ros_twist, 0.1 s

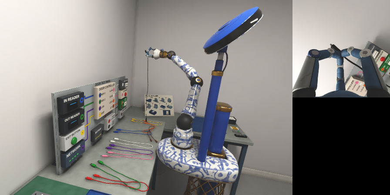R 464 -413 715, 94 -35 0, 0 1 -100, 0, tips 0 -8 130, 8 1 135, -8 1 134. Base. Camera 137 1055 663, 19 -95 -24, -97 -22 8

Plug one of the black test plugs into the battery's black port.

twist: {linear: {x: 0.000, y: 0.000, z: 0.000}, angular: {x: 0.00, y: 0.00, z: 0.00}}
gripper: {position: 0.013}
thumb: {thumb_x: 0.000, thumb_y: 0.000, thumb_z: 0.000}
index: {index_x: 0.000, index_y: 0.000, index_z: 0.000}
middle: {middle_x: 0.000, middle_y: 0.000, middle_z: 0.000}
cmd_vel: {linear: {x: 0.000, y: 0.000}, angular: {z: 0.00}}
